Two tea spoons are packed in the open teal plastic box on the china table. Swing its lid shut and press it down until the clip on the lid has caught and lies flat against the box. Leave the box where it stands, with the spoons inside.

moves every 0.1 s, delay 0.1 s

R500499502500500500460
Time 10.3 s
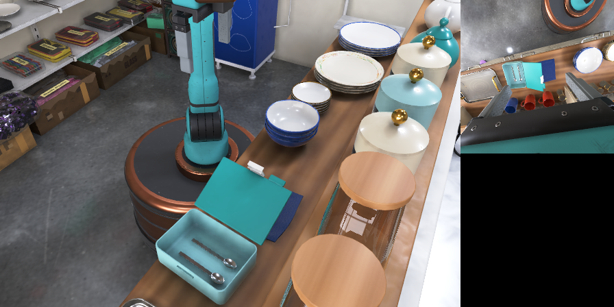C542 R490583405500600500550500587110

R505504502497500501460
R514513502492500503460
R525524503487501505460
R534533504482501507460
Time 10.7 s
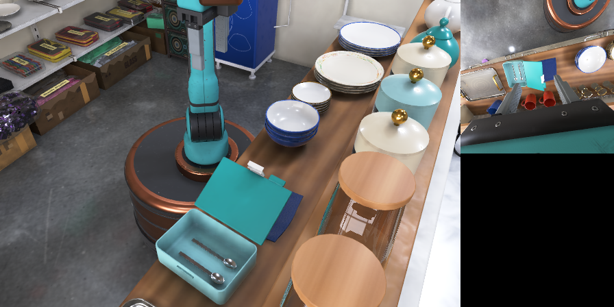C542 R493586405497600494550507586045

R539540504479501508460
R540543503477501509474
R539545503477501509500
R538546502477501508500
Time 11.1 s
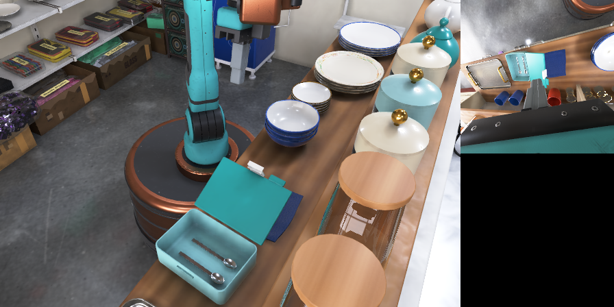C542 R506600406487595471549532581000

R536548501477501508500
R533549500476501508500
R528551499476500509500
R523554497477500509500
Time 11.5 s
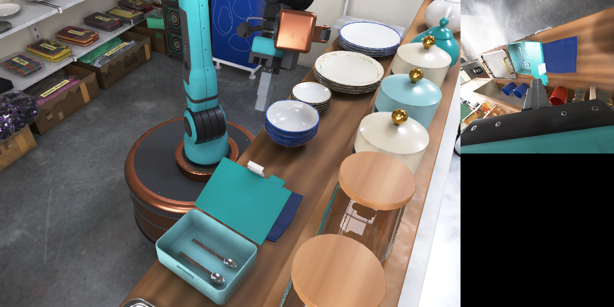C542 R517617406477582448546557569000

R516550496479500508500
R509542496483500506500
R503528497489500503500
R500514499494500501500
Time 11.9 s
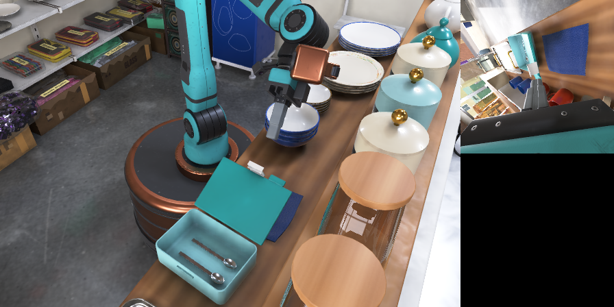C542 R522632404471567432540573555000

hold
hold
hold
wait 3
R498498501
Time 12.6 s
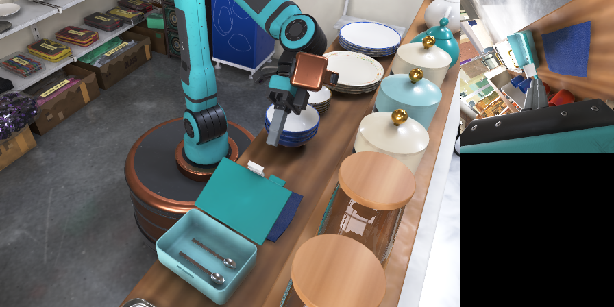C542 R521633404470566431540574554000

hold
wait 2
R499500501
R498510498
R496521496
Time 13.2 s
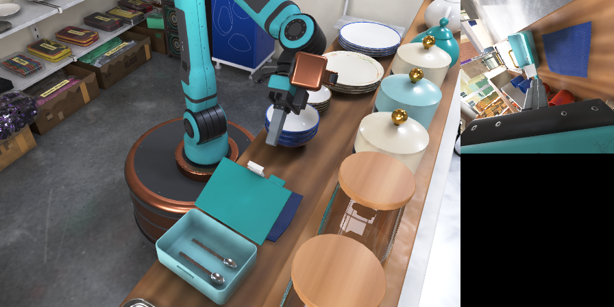C542 R521633404470566431540574554000

R495531493
R494534491
R489531485
R483525478
